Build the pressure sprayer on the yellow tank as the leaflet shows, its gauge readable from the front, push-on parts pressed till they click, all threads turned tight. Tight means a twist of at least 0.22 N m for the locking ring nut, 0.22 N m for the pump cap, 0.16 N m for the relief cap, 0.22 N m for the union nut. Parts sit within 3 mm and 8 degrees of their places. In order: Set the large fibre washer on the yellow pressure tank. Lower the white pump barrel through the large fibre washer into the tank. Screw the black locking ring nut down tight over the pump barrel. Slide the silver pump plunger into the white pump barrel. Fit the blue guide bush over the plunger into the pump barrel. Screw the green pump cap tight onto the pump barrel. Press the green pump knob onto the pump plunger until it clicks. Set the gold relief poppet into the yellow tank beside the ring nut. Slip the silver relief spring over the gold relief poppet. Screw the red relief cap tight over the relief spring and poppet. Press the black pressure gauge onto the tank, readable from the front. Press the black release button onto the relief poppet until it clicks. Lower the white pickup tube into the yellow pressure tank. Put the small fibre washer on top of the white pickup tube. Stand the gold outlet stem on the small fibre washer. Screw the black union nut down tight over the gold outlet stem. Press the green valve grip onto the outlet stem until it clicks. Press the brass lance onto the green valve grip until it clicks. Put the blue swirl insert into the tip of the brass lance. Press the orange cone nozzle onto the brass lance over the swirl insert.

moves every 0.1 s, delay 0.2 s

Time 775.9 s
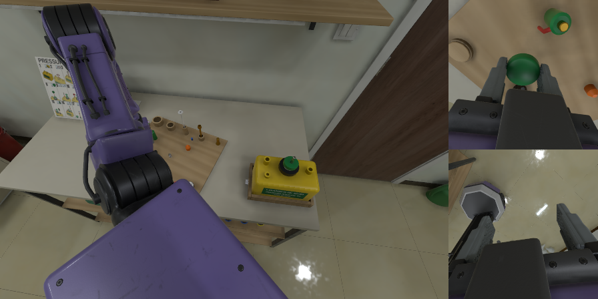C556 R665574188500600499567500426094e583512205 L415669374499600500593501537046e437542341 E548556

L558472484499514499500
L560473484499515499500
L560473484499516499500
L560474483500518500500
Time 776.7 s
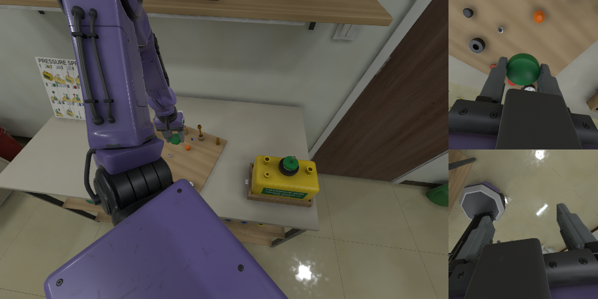C556 R665574188500600499567500426094e583512205 L456648362499600500600501500046e462518329 E548556

L559472484499521500500
L559472484500522499500
L559472484500522499500
L560472484499522499500
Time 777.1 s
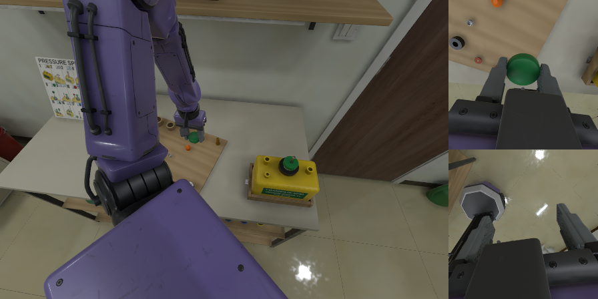C556 R665574188500600499567500426094e583512205 L477638356499600500597501475046e473510318 E548556

L560472484499521500500
L560472484499521500500
L560473484500520499500
L561473483500520499500
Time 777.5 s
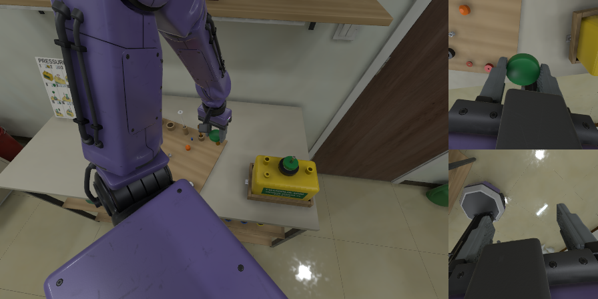C556 R665574188500600499567500426094e583512205 L497628351498600500587501450046e480506305 E548556

L561474482499519499500
L561475482499518499500
L562476481499517499500
L563477481499515499500
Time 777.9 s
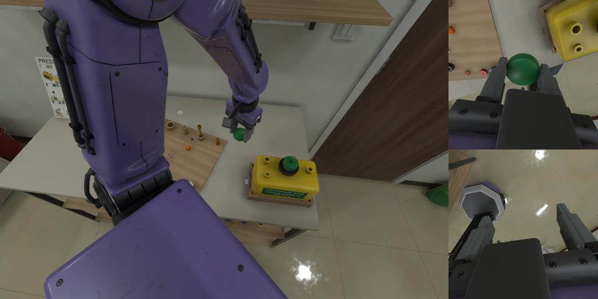C556 R665574188500600499567500426094e583512205 L518619344498600501573502431046e484505297 E548556

L563479480499514499500
L563482480500513499500
L561487480500513499500
L554496481500511499500
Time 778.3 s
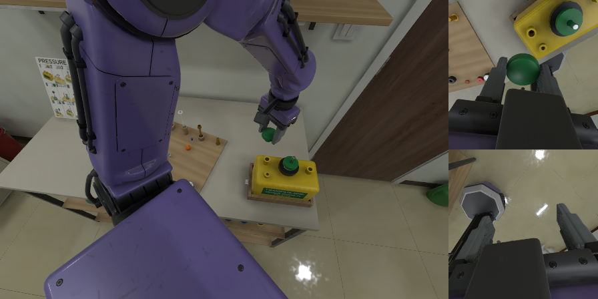C556 R665574188500600499567500426094e583512205 L540611338499600500559501419046e489506294 E548556

L545504484499509499500
L530512490499507499500e516511513
L518515495500505499500e510509515
L507512498e504505511
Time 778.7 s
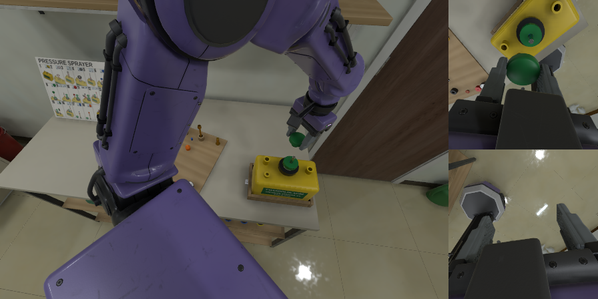C556 R665574188500600500567500426094e583512205 L558610331499600500548501412046e497509293 E548556

L502506499e502502504
Le501500501
hold
hold
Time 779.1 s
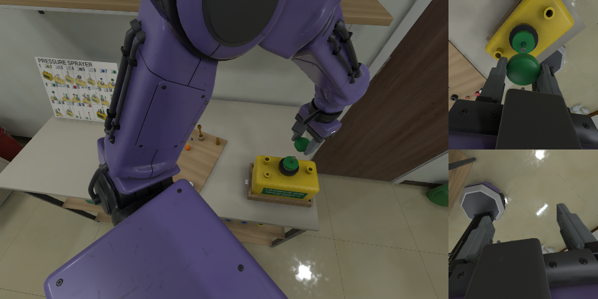C556 R665574188500600499567500426094e583512204 L561614330500600500545501410046e500511297 E548556

hold
hold
L499500501
L499500501
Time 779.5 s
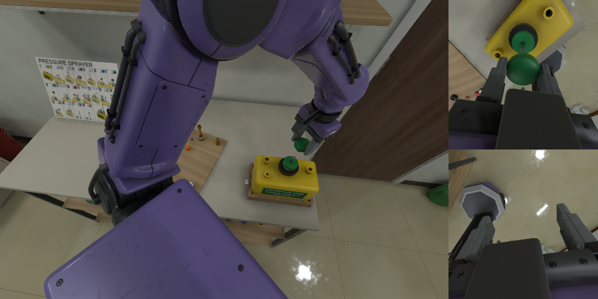C556 R665574188500600500567500426094e583512205 L561614330500600500545501410046e500512297 E548556

hold
hold
L500507500
L499514500
L499522500
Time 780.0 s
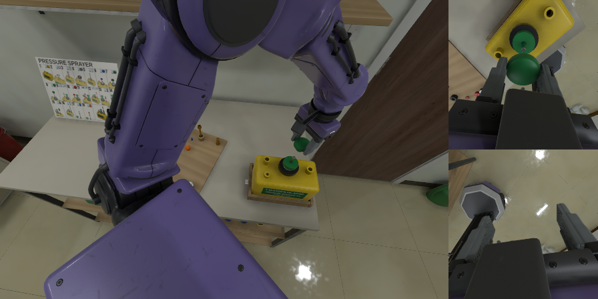C556 R665574188500600500567500426094e583512205 L561614330500600500545501411046e500512297 E548556

L500525500
L500523500
L500518500
L499510500
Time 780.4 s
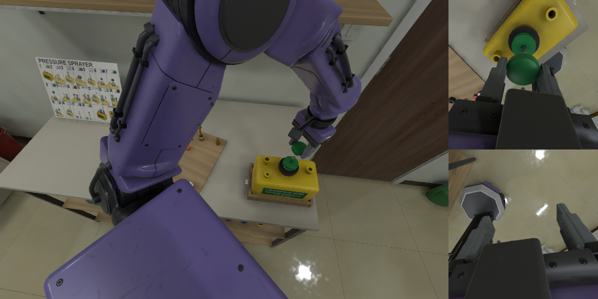C556 R665574188500600500567500426094e583512205 L561621330499600500545501411046e503514299 E548556

hold
hold
hold
hold
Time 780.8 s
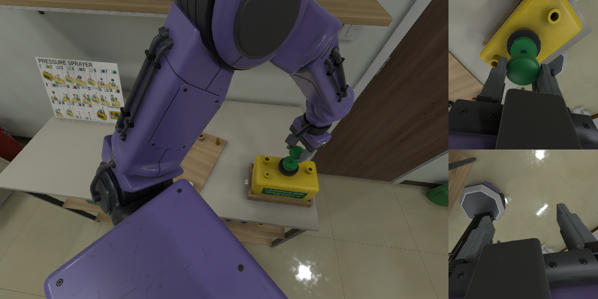C556 R665574188500600500567500426094e583512205 L561626330500600501545501411046e505515300 E548556

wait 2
L501501499
L500503499
L500505500
L500505500
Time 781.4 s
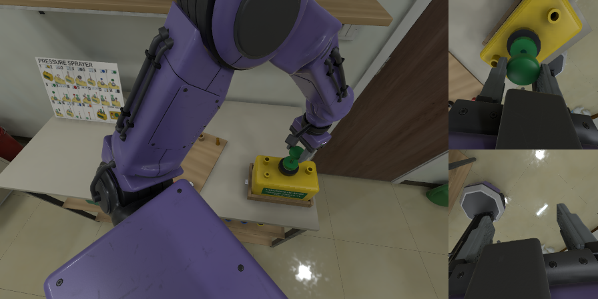C556 R665574188500600500567500426094e583512205 L561626330500600500545501411046e505515300 E548556

L500505500
L500505500
L500506500
L500506500
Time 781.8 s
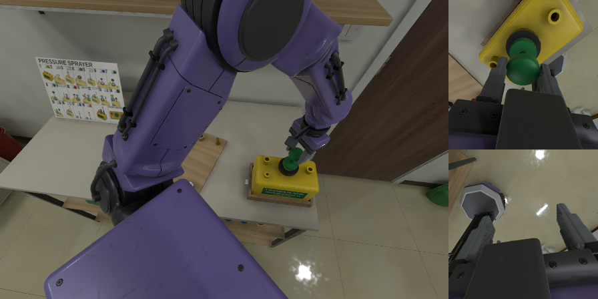C556 R665574188500600500567500426094e583512205 L561628330500600500545501411046e506516300 E548556

L500506500
hold
L500500500
hold
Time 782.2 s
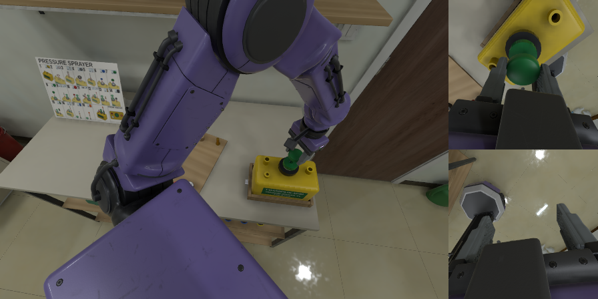C556 R665574188500600500567500426094e583512205 L561629330500600501545501411046e507517301 E548556

hold
hold
L499500500
hold
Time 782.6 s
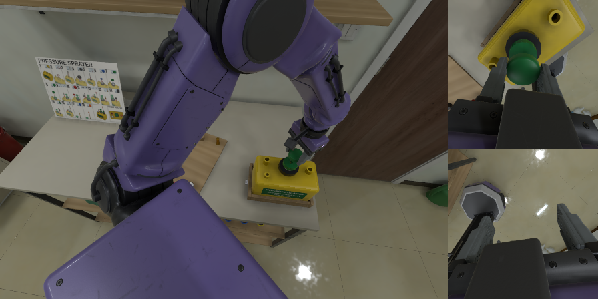C556 R665574188500600499567500426094e583512205 L561629330499600500545501411046e507517300 E548556

L499501500500500500490
L500503500
L500505500
L500508500
L499510500
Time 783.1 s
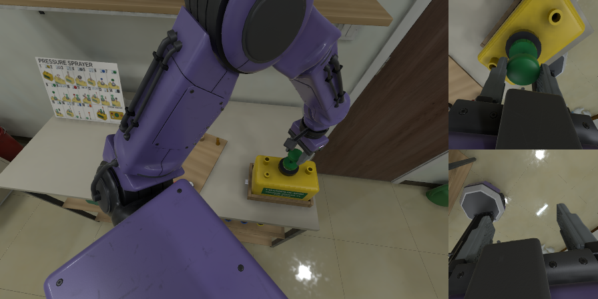C556 R665574188500600500567500426094e583512205 L561629330500600501545501411046e507517301 E548556

L500513500
L500515501
L500517501
L499519501
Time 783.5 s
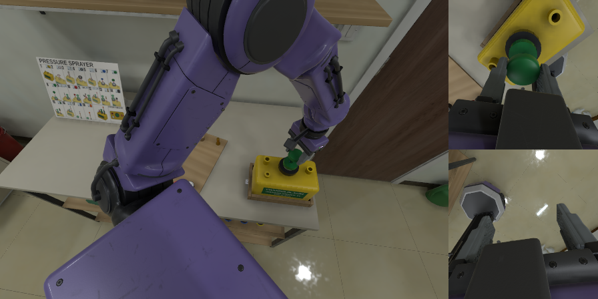C556 R665574188500600500567500426094e583512206 L561630331500600501545501411046e508517302 E548556

L499521500
L502502503500500500500
L502502503499500501500
hold
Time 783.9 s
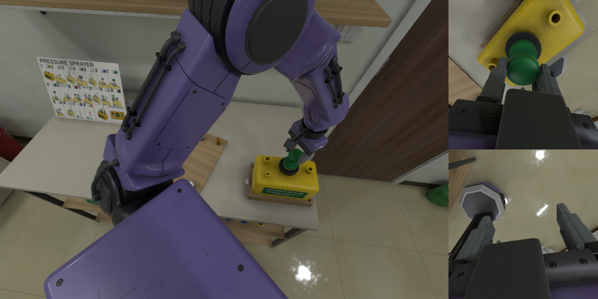C556 R665574188500600500567500426094e584512206 L562630332501600502545501411046e509518303 E548556

hold
hold
hold
hold
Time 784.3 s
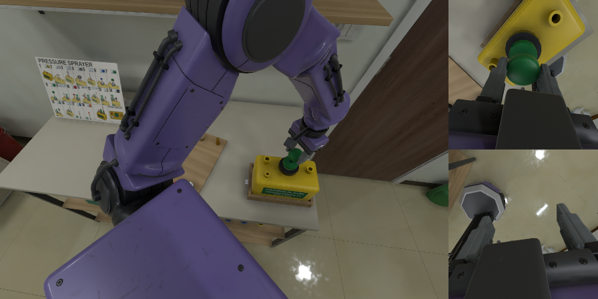C556 R665574188500600500567500426094e583512205 L561629331500600500545500411046e507517301 E548556

hold
L501501501
hold
hold
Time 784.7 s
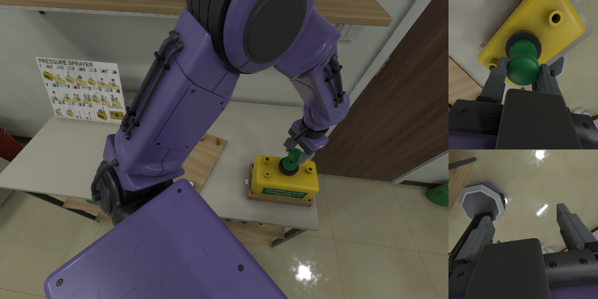C556 R665574188500600500567500426094e583512205 L561630331500600501545501411046e507517301 E548556

hold
L500500501
hold
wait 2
L500500500
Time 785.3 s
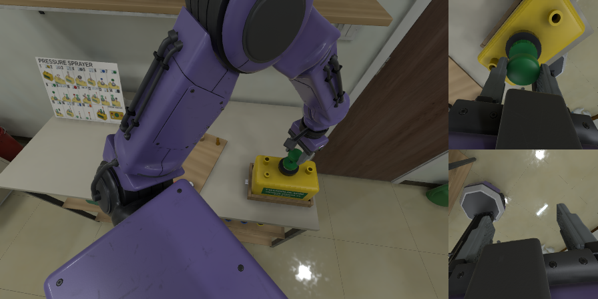C556 R665574188500600500567500426094e583512205 L561629330500600500545500411046e507517301 E548556

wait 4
L500500500500500500512
hold
hold
hold
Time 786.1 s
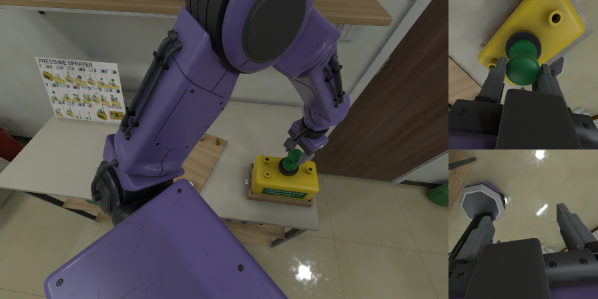C556 R665574188500600500567500426094e583512205 L561629330500600501545501411058e507517301 E548556

L500495501
L501485501
L497475503500499499500
L488470506500496500500
L473474512500493500500
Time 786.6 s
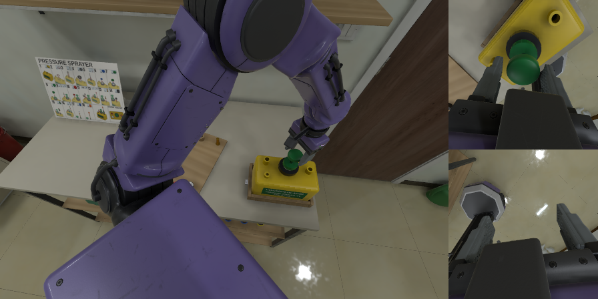C556 R665574188500600499567500426094e583512205 L561628331500600501545501411058e506516301 E548556

L457483518500490500500
L445493523500489500500
L440501526500488500500
L439507527500487500500
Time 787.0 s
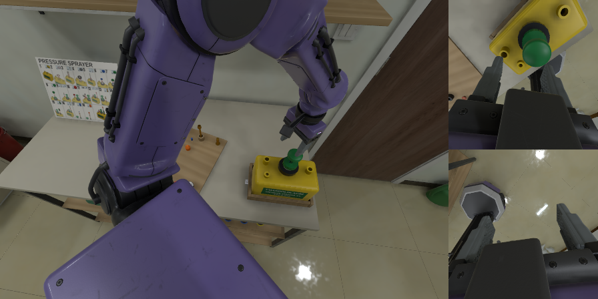C556 R665574188499600500567500426094e583512205 L553619334500600501551501414058e498511299 E548556

L439511526500486501500
L440514525500485501500
L440515525500484501500
L440516526500483500500
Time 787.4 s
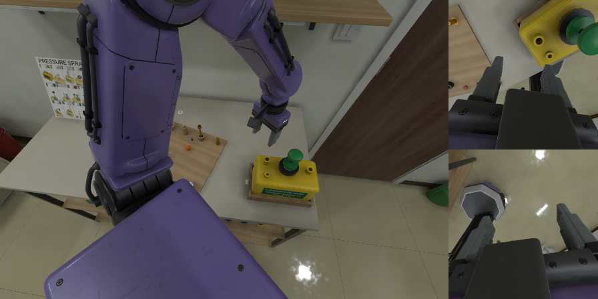C556 R665574188500600500567500426094e583512205 L532620344501600501564500423058e487507302 E548556

L440517526500482500500
L440519526500481501500
L440519526500481501500
L441520526501480501500
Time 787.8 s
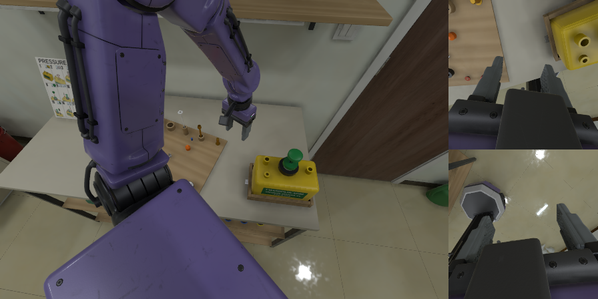C556 R665574188499600500567500426094e583512205 L511625353501600500578499438058e480507307 E548556

L441520526501479501500
L441520526501479501500
L441519526500479501500
L440520526500479500500
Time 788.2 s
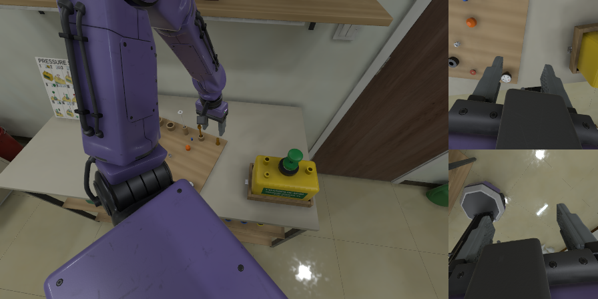C556 R665574188500600500567500426094e583512205 L490632362501600500591499459058e474509315 E548556

L440520527500479501500
L440520527501479501500
L440519527501480501500
L440518527501480501500
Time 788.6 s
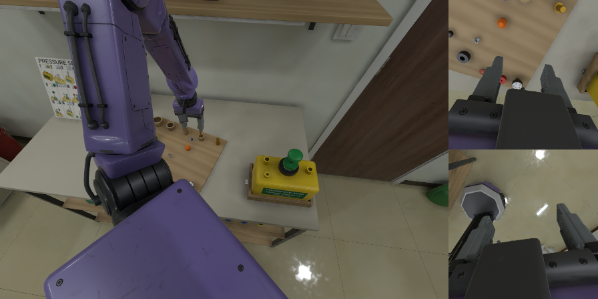C556 R665574188500600500567500426094e583512205 L469640371501600500599499483058e466514325 E548556

L440518527501481501500
L440518527500482501500
L440518527500483500500
L440519527500485501500
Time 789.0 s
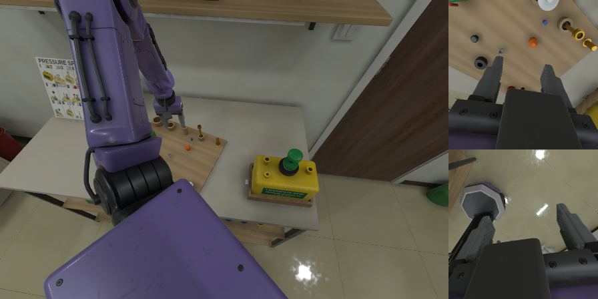C556 R665574188500600500567500426094e583512205 L448646380501600500600499508058e457522333 E548556

L441520527501486501500
L442522527501487501500
L443524526501487500500
L449526523501488500500
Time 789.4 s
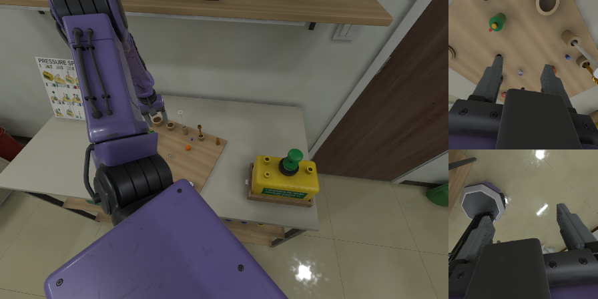C556 R665574188500600500567500426094e583512205 L428653389501600499596500527058e447533340 E548556

L458528519501490501500
L471527514501493501500
L482524510501495501500
L491517506501496500500
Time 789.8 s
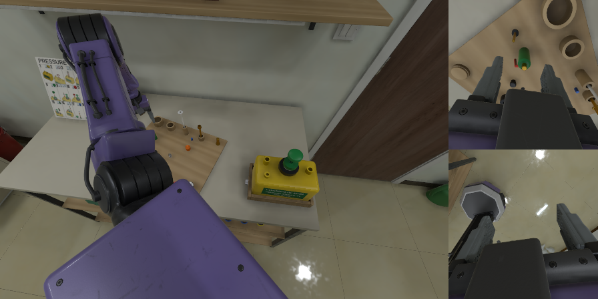C556 R665574188500600500567500426094e583512205 L410662397501600500591499541058e437548345 E548556

L496509503
L499503501
hold
hold
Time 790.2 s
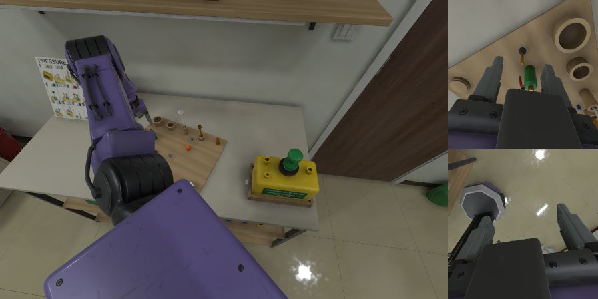C556 R665574188500600500567500426094e583512205 L404669400501600500589499546058e433557346 E548556

hold
hold
L502500500
hold
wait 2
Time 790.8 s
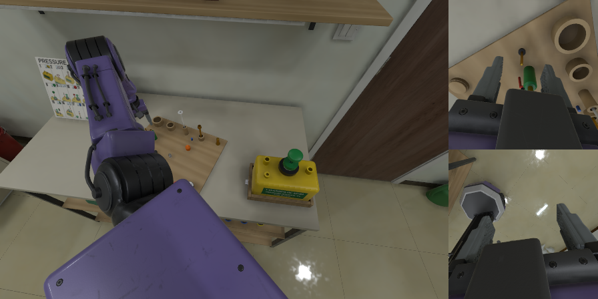C556 R665574188500600499567500426094e583512205 L405669400501600501589499546058e433557346 E548556

hold
L499508499500500501462
L498517498
L498523497
L499521499
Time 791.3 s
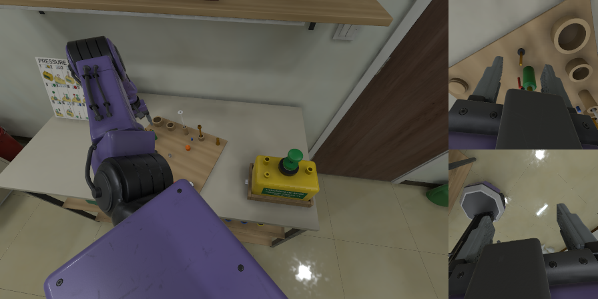C556 R665574188500600500567500426094e583512205 L405671400500600501589500546044e433557346 E548556

L499514500
hold
hold
hold
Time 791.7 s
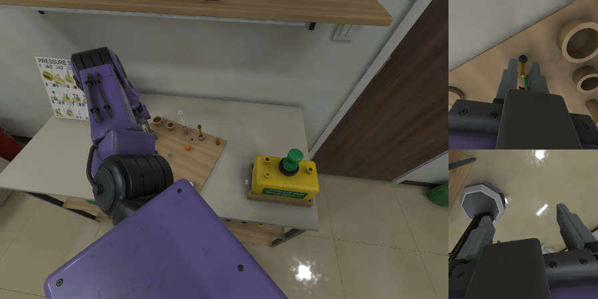C556 R665574188500600499567500426094e583512204 L404678399500600500589500546020e432563346 E548556

L501500500500500500480
L500500500
hold
hold
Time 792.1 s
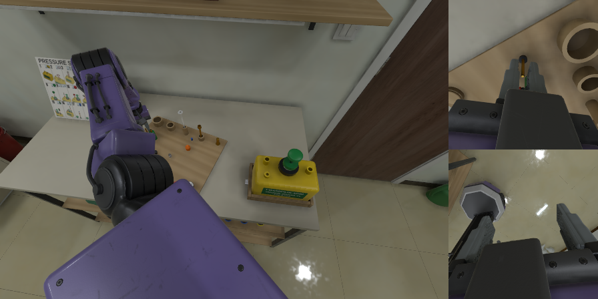C556 R665574188500600500567500426094e583512205 L404678399500600501589500546004e432563346 E548556

L500498500
L501488500500502500500
L503474499500504500500
L510458497500507500500
L518449493500510500500
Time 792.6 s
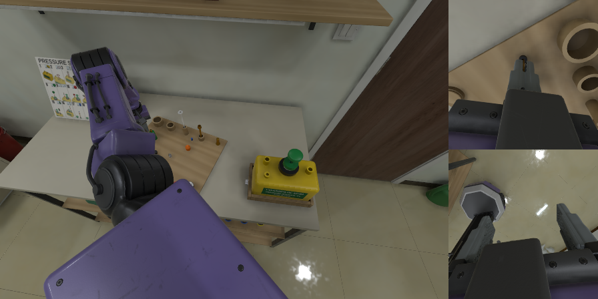C556 R665574188500600499567500426094e583512205 L404677399500600500589500545003e432562346 E548556

L530448487500512500500
L541454481500513500500
L550464477499515500500
L556473476499516500500
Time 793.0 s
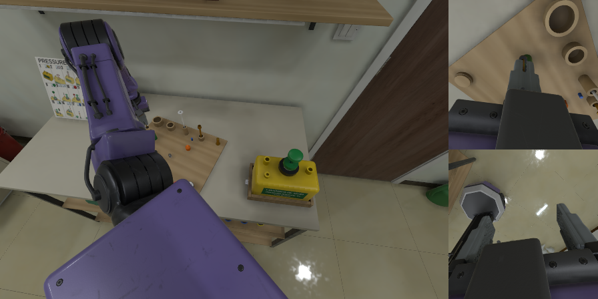C556 R665574188500600499567500426094e583512205 L410661398500600501594500535003e438546344 E548556

L560480475499517499500
L562484475499518499500
L562486474499520500500
L562486473499521500500
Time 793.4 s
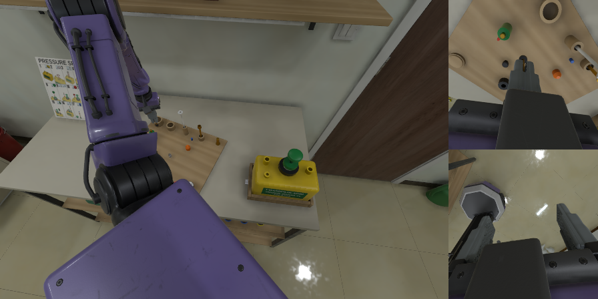C556 R665574188500600499567500426094e583512205 L429650389500600502598500517003e448530338 E548556

L562486472500522500500
L561485472500523499500
L561485473500523499500
L560484474499524499500
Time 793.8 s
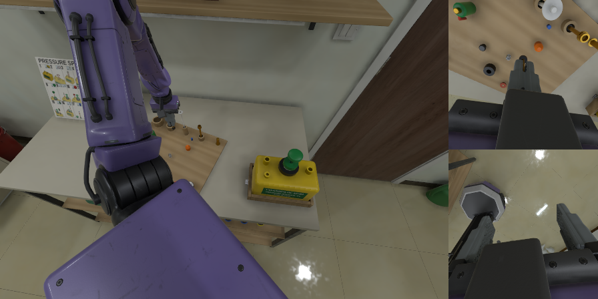C556 R665574188500600499567500426094e583512205 L450645380500600501600500493003e458521332 E548556

L560484473499524500500
L560484473499524500500
L560485472499523500500
L560485472499522500500
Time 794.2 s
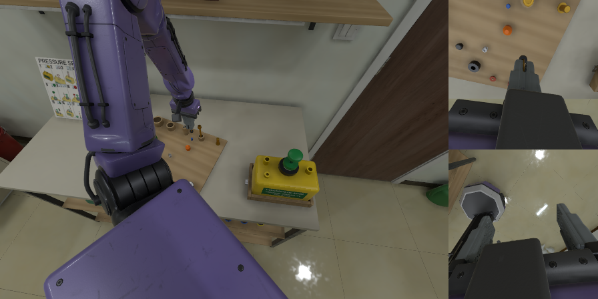C556 R665574188500600499567500426094e583512205 L471639371500600501594500465003e467514324 E548556

L560485472500522499500
L560485472500521499500
L561485472500520499500
L561486472499519500500
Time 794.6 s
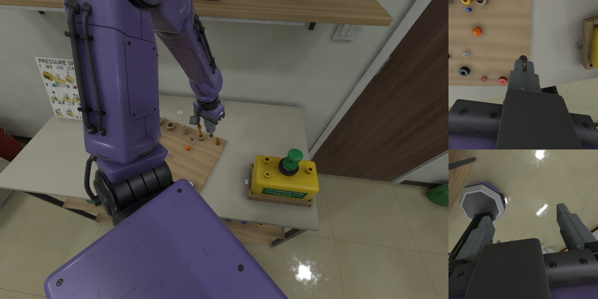C556 R665574188500600499567500426094e583512205 L492633361500600501580501440003e476509315 E548556

L562488472499517500500
L562490472499516499500
L562493471499515499500
L561497472499514499500
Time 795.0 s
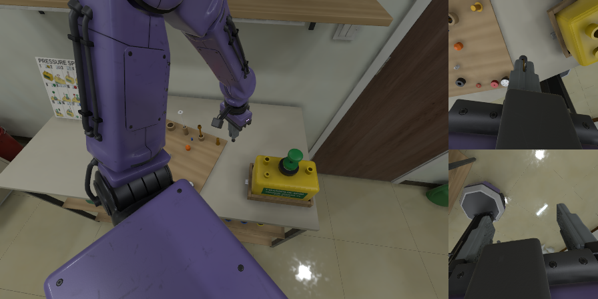C556 R665574188500600499567500426094e583512205 L514628351500600501564501423003e483508308 E548556

L553504475499512499500
L544511479500510499500
L530516486500508499500
L518518492500506499500
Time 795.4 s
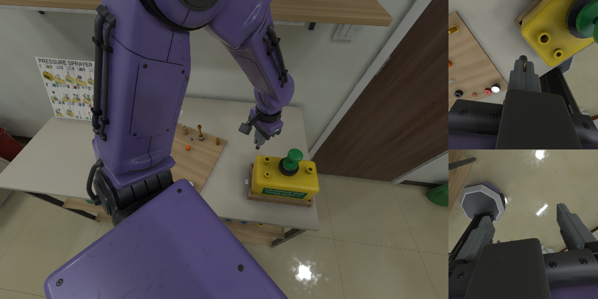C556 R665574188500600499567500426094e583512205 L534627341500600501550501413003e492509304 E548556

L508514497
hold
hold
hold
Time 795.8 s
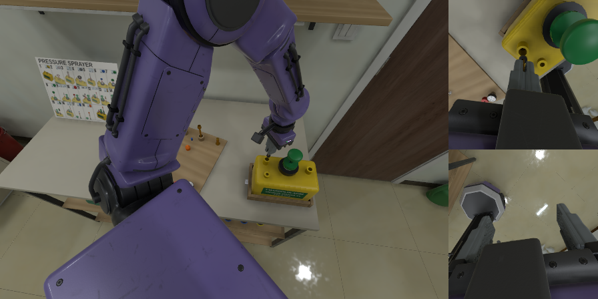C556 R665574188500600500567500426094e583512205 L542633337500600501543500410003e498513306 E548556

hold
hold
L500502500
L500504500
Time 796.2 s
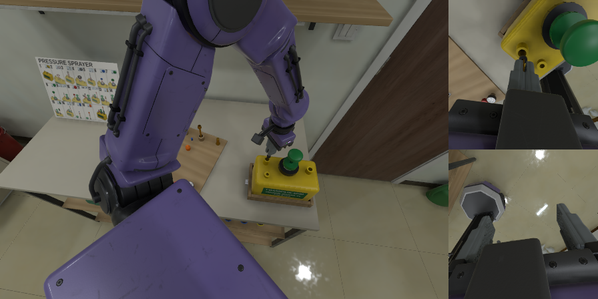C556 R665574188500600500567500426094e583512205 L542633337501600501543500410003e498513306 E548556

L499506501
L499506501
L500506501
L500506500
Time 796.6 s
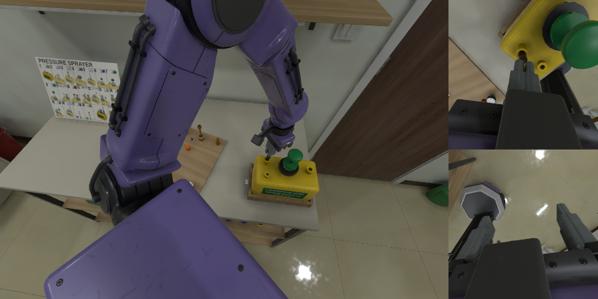C556 R665574188500600500567500426094e583512205 L542635337501600501543500410003e499514306 E548556

L500506500
L499506501
L500506501
L500506501
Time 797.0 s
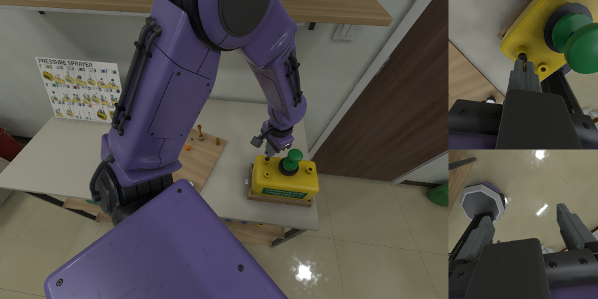C556 R665574188500600500567500426094e583512205 L542637337501600501543500410003e500515307 E548556

L500507500
L500507500
L500507500
L500506500
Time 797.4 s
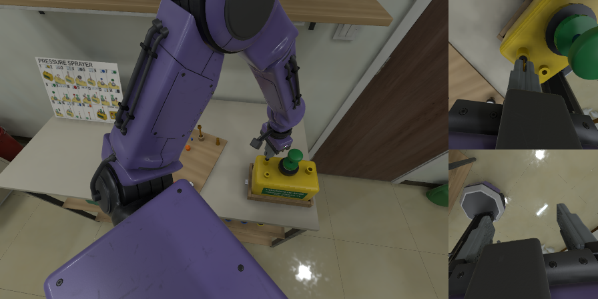C556 R665574188500600500567500426094e583512205 L542639338501600501543500410003e501516308 E548556

L500507500
L500507500
L499507500
L499506500
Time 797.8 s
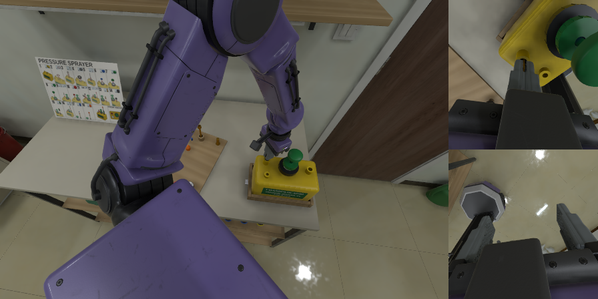C556 R665574188500600500567500426094e583512205 L542642338501600501543500410003e503517309 E548556

L500507500
L500507499
hold
hold
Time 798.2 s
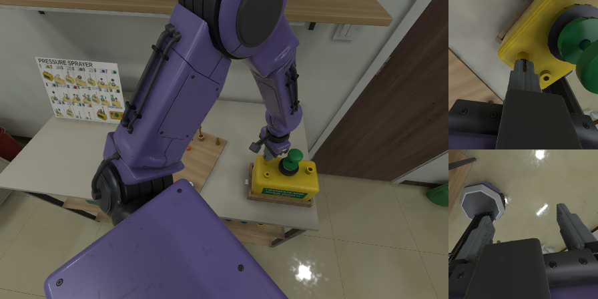C556 R665574188500600500567500426094e583512205 L542644338501600501543500410003e504519310 E548556

L500500500
hold
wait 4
L500500500500500500526
hold
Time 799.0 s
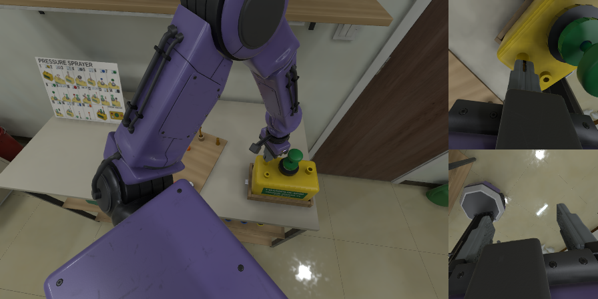C556 R665574188500600500567500426094e583512205 L542645338501600501543500410003e505519310 E548556

hold
hold
L499496500
L499485500
L497473501500499500500
